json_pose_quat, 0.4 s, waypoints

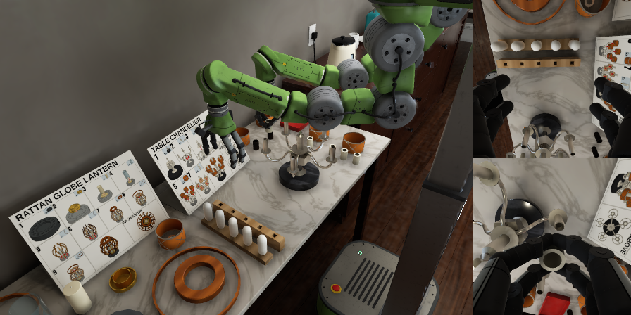R 499 140 269, -2 -2 -100, 94 33 -2, 0, tips 19 -4 145, 18 5 145, -18 6 145, -18 -4 146. L 442 450 326, 0 0 -100, 100 -5 0, 100, tips 18 58 147, 18 -58 147, -18 -58 147, -18 58 147. Base. Camera -178 1033 923, 56 -58 -58, -75 -65 -8
{"right": {"position": [0.499, 0.140, 0.269], "rotation": [0.001, -0.578, -0.816, 0.014], "gripper": 0.000, "thumb": [0.019, -0.004, 0.145], "index": [0.018, 0.005, 0.145], "middle": [-0.018, 0.006, 0.145], "ring": [-0.018, -0.004, 0.146]}, "left": {"position": [0.442, 0.450, 0.326], "rotation": [0.001, 0.724, 0.690, 0.002], "gripper": 0.100, "thumb": [0.018, 0.058, 0.147], "index": [0.018, -0.058, 0.147], "middle": [-0.018, -0.058, 0.147], "ring": [-0.018, 0.058, 0.147]}, "base": [0.000, 0.000, 0.000]}

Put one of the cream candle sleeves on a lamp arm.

{"right": {"position": [0.504, 0.160, 0.264], "rotation": [0.002, -0.569, -0.822, 0.006], "thumb": [0.018, 0.002, 0.141], "index": [0.018, -0.009, 0.139], "middle": [-0.018, -0.006, 0.139], "ring": [-0.018, 0.012, 0.138]}, "left": {"position": [0.442, 0.450, 0.327], "rotation": [0.002, 0.724, 0.690, 0.001], "gripper": 0.101, "index": [0.018, -0.058, 0.146], "ring": [-0.018, 0.058, 0.146]}}
